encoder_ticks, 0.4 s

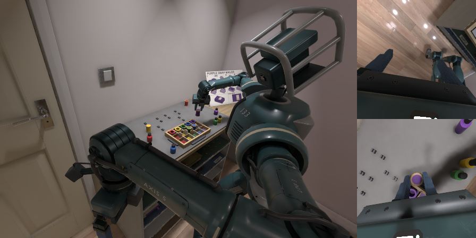R joints 88 86 -93 131 -115 97 -63, 340 -419 118, 12 -39 -91, -95 -30 0, 30. L joints -8 108 17 103 109 -93 17, 375 450 246, 0 0 -100, 0 -100 0, 110. Torso joints 356. Base. Camera 221 643 650, 20 -84 -51, -96 -28 8
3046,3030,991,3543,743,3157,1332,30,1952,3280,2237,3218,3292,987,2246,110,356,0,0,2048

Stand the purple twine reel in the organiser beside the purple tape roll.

3104,2890,913,3620,809,3228,1606,0,1953,3280,2237,3218,3292,987,2246,110,356,0,0,2048
